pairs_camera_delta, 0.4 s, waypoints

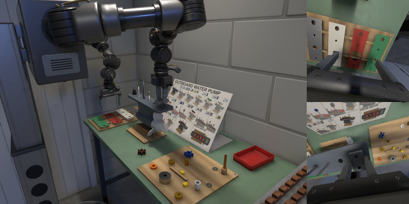R 40 -13 987, 3 94 34, 56 27 -79, 35. L -269 26 1333, 3 94 34, -82 22 -52, 110. Base. Camera 560, -3 -94 -34

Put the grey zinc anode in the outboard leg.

R: position x=+0 y=+9 z=+3 grip=-10 | L: position x=+0 y=+0 z=+0 | base forward=+0 left=+0 turn_left=+0.1
